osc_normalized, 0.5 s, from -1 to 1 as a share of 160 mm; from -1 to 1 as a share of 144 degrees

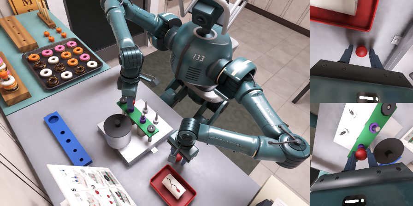R 422 13 170, 1 0 -100, 69 72 1, 30. L 367 257 19, 0 0 -100, 2 -100 0, 48. Base. Camera 716 426 771, -46 -45 -76, -76 64 8

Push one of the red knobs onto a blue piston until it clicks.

[-0.003, 0.001, 0.061, 0.000, 0.000, 0.000, 1.00, 0.001, 0.002, -0.008, 0.000, 0.000, 0.000, 0.12, 0.000, 0.000, 0.000]
